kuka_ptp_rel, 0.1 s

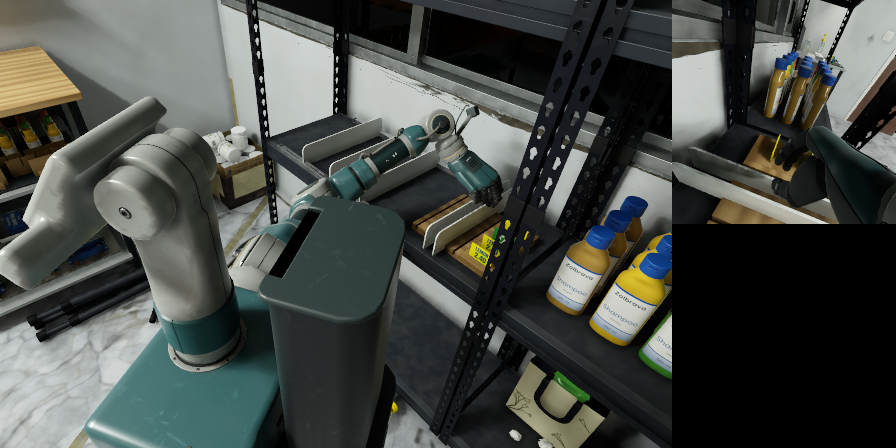R joints 26 67 116 73 -93 -84 78, -253 -697 762, -29 -25 -92, -81 58 10, 16, tips 14 31 125, 24 62 125, 6 62 125, -10 40 66, -21 40 59. Torso joints 410. Base. Camera -159 205 1360, 23 -73 -64, -95 -32 1

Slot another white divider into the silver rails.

PTP_REL {A1 0.18, A2 -0.94, A3 0.73, A4 0.38, A5 0.26, A6 1.04, A7 0.75}
